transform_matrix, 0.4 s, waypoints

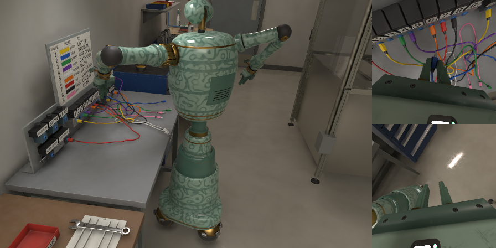R 106 -482 153, 49 0 -87, 1 -100 0, 26. L 292 484 192, 18 5 -98, 25 -97 0, 16. Base. Camera -1145 1042 827, 68 -56 -47, -61 -79 5
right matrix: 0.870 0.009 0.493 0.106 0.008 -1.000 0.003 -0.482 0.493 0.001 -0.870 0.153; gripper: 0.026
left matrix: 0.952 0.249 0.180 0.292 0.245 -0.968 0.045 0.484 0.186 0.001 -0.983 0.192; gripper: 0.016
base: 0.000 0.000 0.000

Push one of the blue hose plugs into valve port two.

right matrix: 0.870 0.008 0.493 0.105 0.008 -1.000 0.003 -0.482 0.493 0.001 -0.870 0.153
left matrix: 0.737 0.595 0.320 0.218 0.541 -0.803 0.249 0.552 0.405 -0.010 -0.914 0.158; gripper: 0.000
